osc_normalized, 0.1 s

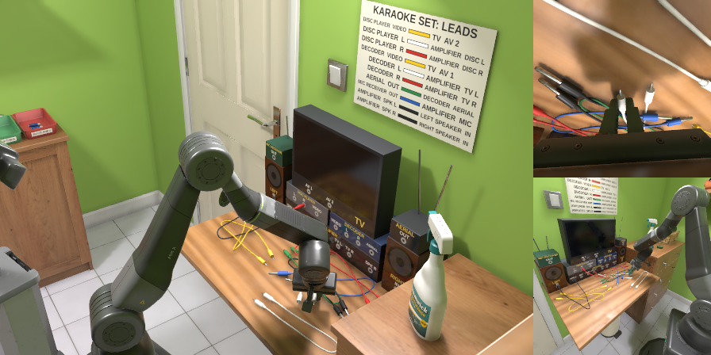R 523 -234 825, 39 23 -89, -50 86 0, 11. Base. Camera -393 -850 1822, 66 57 -49, 65 -76 -1

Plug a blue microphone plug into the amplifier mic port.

[-0.015, 0.042, 0.067, 0.000, 0.001, -0.100, 1.00, 0.000, 0.000, 0.000]
